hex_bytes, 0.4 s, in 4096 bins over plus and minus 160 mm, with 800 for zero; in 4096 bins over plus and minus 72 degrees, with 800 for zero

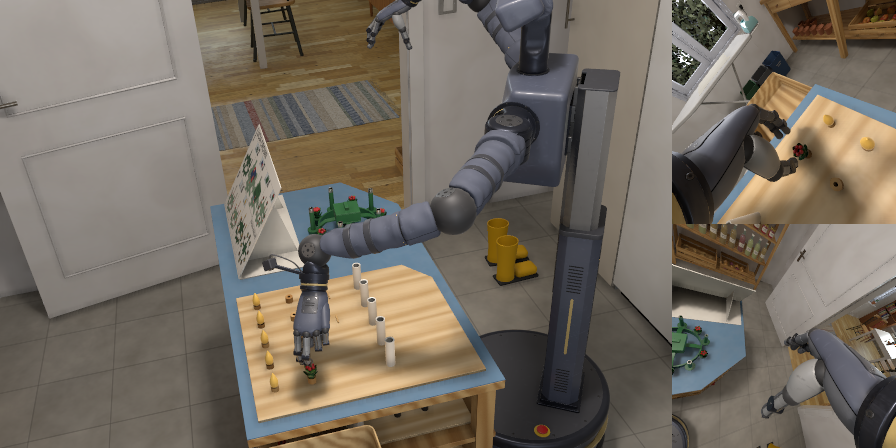R 104 680 2013, 0 100 0, -93 0 36, 96, tips 15 -12 123, 21 106 124, 4 106 125, -13 107 122, -28 104 102. L -144 1061 1151, 0 100 -1, 15 1 99, 39, tips 15 -20 124, 24 -74 125, 7 -74 125, -10 -40 66, -21 -39 60. Base. Camera 1161, -4 54 84, 100 8 0

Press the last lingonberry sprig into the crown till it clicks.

8008008008008008000008008008008008008008008008008008008008008008008027F59367F17FF7FF976800800800800800800800800800800800800800800800800800800
